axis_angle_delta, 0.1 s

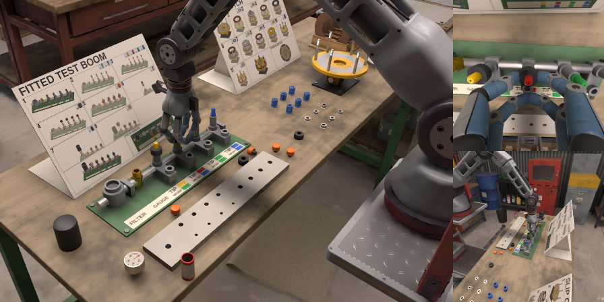R 832 60 896, -1 0 -100, 7 -100 0, 22, tips 19 -19 146, 18 19 146, -18 5 141, -18 -4 141. Base. Camera 162 734 1576, 48 -63 -61, -78 -63 3

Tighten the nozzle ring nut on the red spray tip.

position: 0.3 0.9 0.0; rotation: 0.00 0.00 -1.00 30.0; gripper: 0.7; thumb: 0.0 3.4 -1.9; index: 0.0 -4.6 -2.9; middle: 0.0 -2.9 -2.0; ring: 0.0 2.9 -2.1
base: 0.0 0.0 0.0
